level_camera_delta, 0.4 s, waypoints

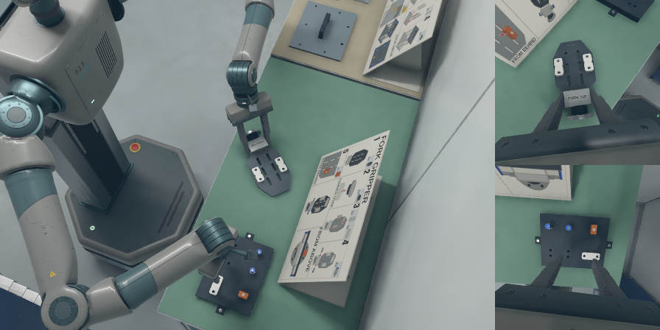R -79 1328 336, 0 100 1, -43 1 -90, 70. L 20 1381 727, 17 92 -36, -90 0 -43, 60. Base. Camera 1415, -1 90 43, 100 1 0

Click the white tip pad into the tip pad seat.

R480514463499492500500 L499498500500500500490 B500500500
